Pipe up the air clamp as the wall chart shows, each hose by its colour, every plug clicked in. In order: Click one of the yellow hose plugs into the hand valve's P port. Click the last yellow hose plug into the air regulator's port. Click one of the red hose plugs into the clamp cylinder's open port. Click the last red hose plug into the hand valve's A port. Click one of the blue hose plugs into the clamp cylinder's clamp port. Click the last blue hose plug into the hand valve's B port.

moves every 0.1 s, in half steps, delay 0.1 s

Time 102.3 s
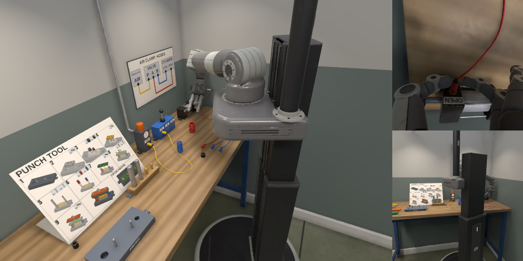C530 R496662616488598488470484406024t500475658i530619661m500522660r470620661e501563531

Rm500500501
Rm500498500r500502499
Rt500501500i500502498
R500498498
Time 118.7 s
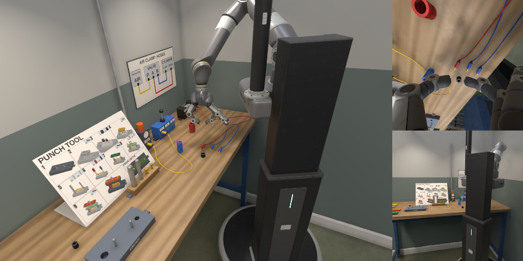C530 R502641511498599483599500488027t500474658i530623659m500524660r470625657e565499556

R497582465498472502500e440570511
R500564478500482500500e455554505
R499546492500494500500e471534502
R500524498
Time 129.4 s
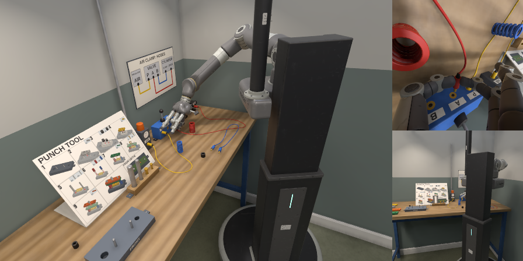C530 R461661539461582458472446421007t500483658i530593678m500514660r470604673e566543571

R486500512491498503500
R486500512492498501500
R489502506
R492502501498500502500
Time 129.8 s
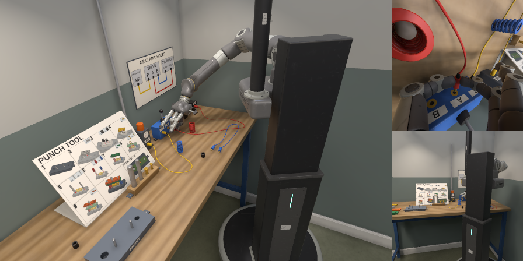C530 R459661541461579454473442423007t500483658i530593677m500514660r470605672e566548571

R494502501
R495502503
R493502503
R491500503
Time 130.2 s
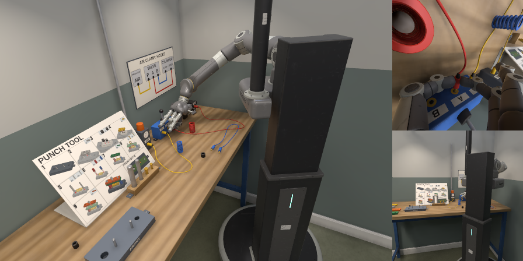C530 R457662542460579453473441424007t500483658i530593677m500514660r470605672e565550571

R493500503
Rt500511494i500501499m500482489
Rt500513492m500479486
Rt500515491m500476484
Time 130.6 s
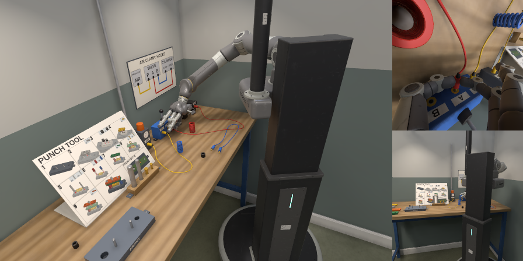C530 R456662542460579453473441424007t500483658i530593677m500514660r470605672e565551571

Rt500517489m500473481
R495498503t500520487m500469477
R489498504t500521486m500468475
R483498505m500468476
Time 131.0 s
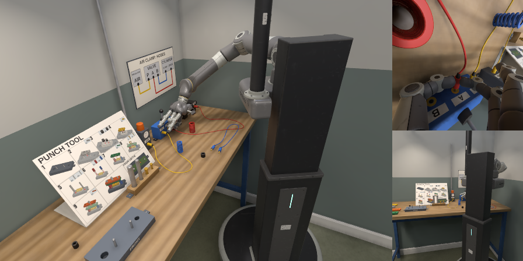C530 R456662542460579453473441424006t500484657i530594676m500513659r470605672e565551571

R479496507
R479496507
R476494508
R470494509
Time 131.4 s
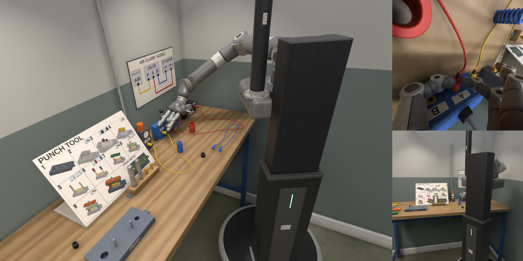C530 R454662543460579453473441424006t500484657i530594676m500513659r470605672e563552570

R466494513
R463494514
hold
hold
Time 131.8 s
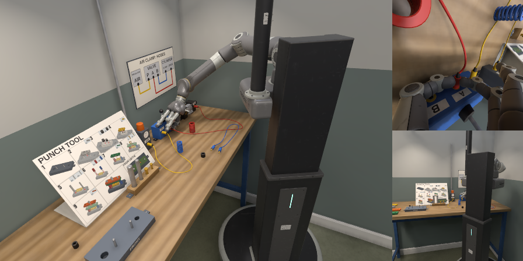C530 R453662544461579453472441425006t500483657i530594676m500513659r470605672e561552570

R479496507
R487496504
R496498501
R502500498502498500500
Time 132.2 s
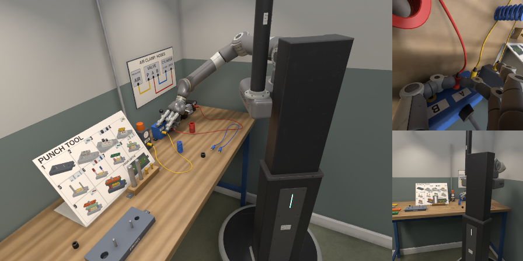C530 R453662544460579453472441424006t500483657i530594676m500513659r470605672e562552570

R502500498
hold
hold
R504500499t500511494m500482490r500501499
Rt500499500m500499500r500501500
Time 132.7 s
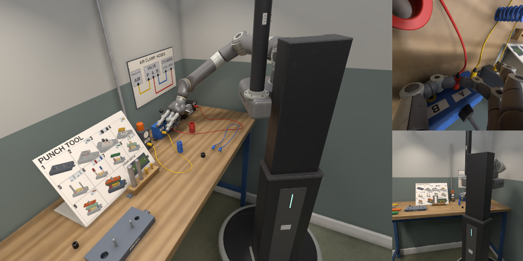C530 R453662544460579453473441424006t500483657i530594676m500513659r470605672e562551570

R503500496t500498500m500501500r500501500
Rt500497500m500502500
Rt500497499m500503499
Rt500493500i500509496m500508500r500505497
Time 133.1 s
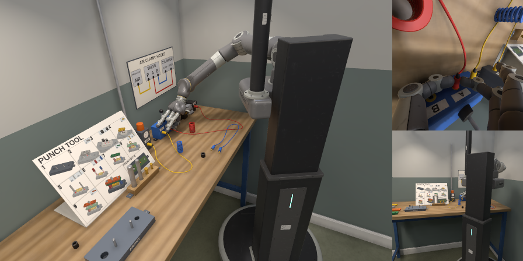C530 R454662543460579453473441424011t500480658i530594676m500515660r470605672e563551570

Rt500492500i500516491m500510500r500512491
Rt500495500i500517491m500507500r500509493
Rt500498500i500516490m500503500r500512490
Ri500513491r500511491
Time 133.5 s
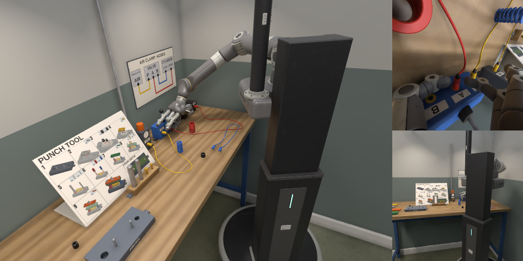C530 R454662543460579453473441424027t500474657i530610668m500524659r470614666e563551570

R504498501i500511491
R514488504i500508494r500505496
R525476508i500505496
R542466505500498500500
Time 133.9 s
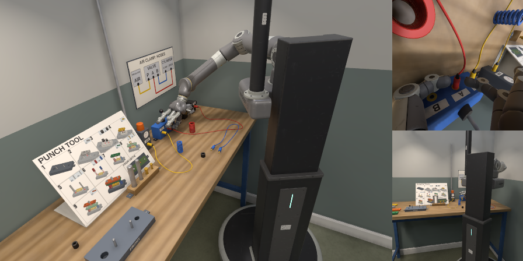C530 R456660544460579453473441424027t500474658i530624658m500524660r470624658e564550571

R555466499502492500500
R553476486508472499500
R547488475514452498500
R540496466518440499500
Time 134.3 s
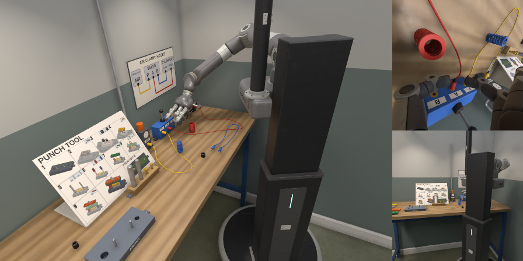C530 R467654542467581452485445418027t500474658i530625657m500524660r470624657e571542572

R538500464520436499500
R540500464520434501500
R540500462520434503500
R541500460519434507500
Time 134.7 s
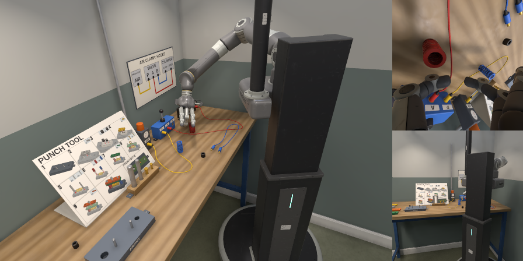C530 R477654535488588454527459413027t500474658i530625657m500524660r470624657e565536570

R543500460516434513500
R545500461514434514500e495474493
R544500463514436516500e499476494
R543498460514436516500e497470491
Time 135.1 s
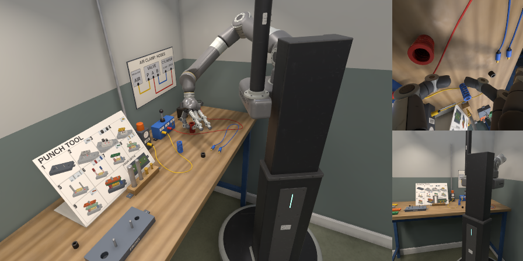C530 R487654526500593463571474434027t500474658i530625657m500524660r470624657e562529568

R545498461514436516500e494468489
R545500461514438516500e496466489
R547500459514438516500
R554498454512442516500
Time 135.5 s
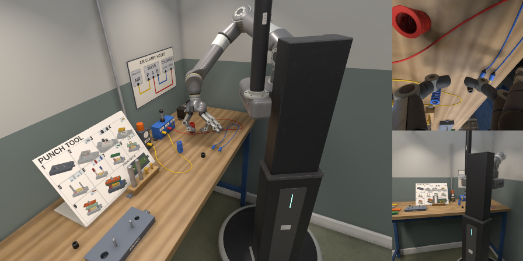C530 R497654518502597474596491475027t500474658i530625657m500524660r470624657e562522566

R561498445510450514500
R568500440507468507500
R566504440e490482488
R545520461
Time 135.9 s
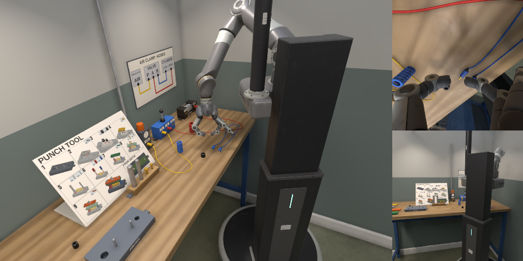C530 R511654506501598481600500506027t500474658i530625657m500524660r470624657e560513562

R519532485
R505524497
R500508498
R502500498500500500500
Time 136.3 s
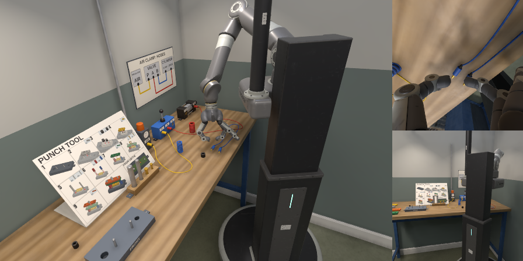C530 R515659502501598481600500506027t500474658i530625657m500524660r470624657e557515562

hold
hold
hold
R500514498500490500500
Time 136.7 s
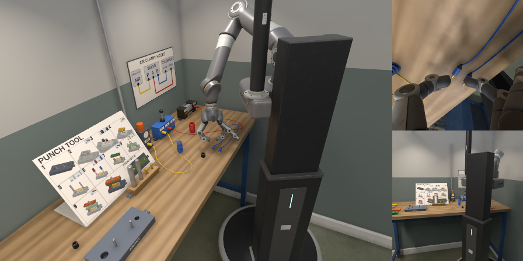C530 R515659502501598481600500506027t500474658i530625657m500524660r470624657e557515562

R501530494500482500500
R501536494500482500500
R501536496500486500500
R501530496
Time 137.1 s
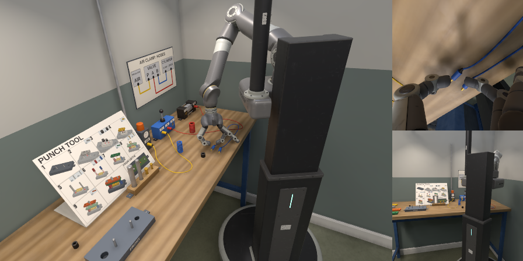C530 R515666501503598481599500517027t500474658i530625657m500524660r470624657e553519561

R500522500
R500516500e499516506
R500512500
R500506500
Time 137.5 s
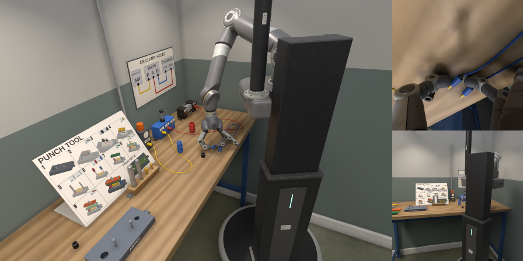C530 R515670500504598481598500519027t500474657i530626656m500524659r470624657e550524562

hold
Rt500502500i500497503m500496499r500498502
Rt500504499i500493506m500493498r500493506
Rt500506498m500491497
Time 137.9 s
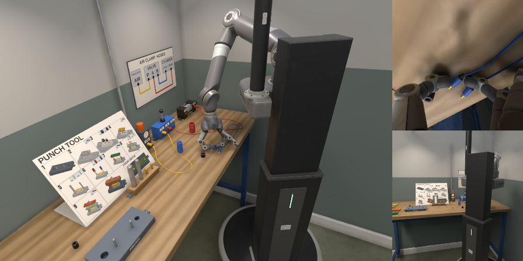C530 R515671500504598481598500519024t500475657i530626656m500522659r470624658e549525562

R502504500500500502500t500499501i500501499m500503501r500502498
Ri500500499
Rt500496502i500499500m500506503
R500502502t500496502m500503502
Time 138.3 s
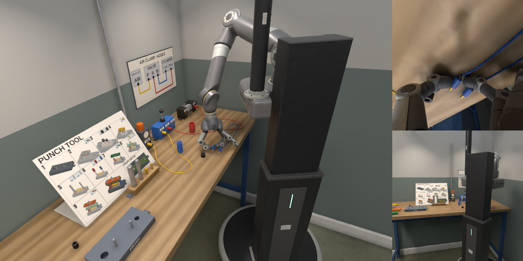C530 R515671500504598482598499519021t500477656i530626656m500521658r470623658e549525561

Rt500502502m500498502r500501499
R498506502t500504501m500497501
Ri500499502m500496501
R500508500t500504501m500496501
